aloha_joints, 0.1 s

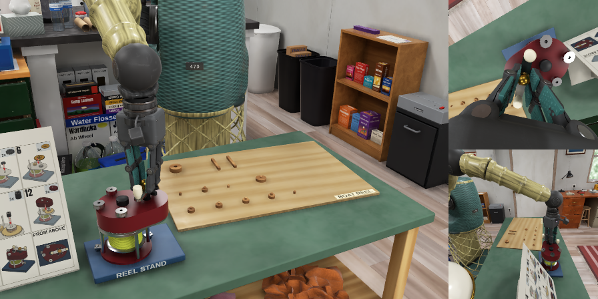R joints 123 7 29 67 -31 -64 43, 929 -80 180, 0 1 -100, -28 -96 -1, 19. Torso joints 549. Camera 1755 49 631, -91 3 -42, 3 100 2
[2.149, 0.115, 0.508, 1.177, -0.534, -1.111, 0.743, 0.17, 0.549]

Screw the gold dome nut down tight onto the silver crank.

[2.167, 0.077, 0.439, 1.175, -0.455, -1.095, 1.041, 0.08, 0.549]
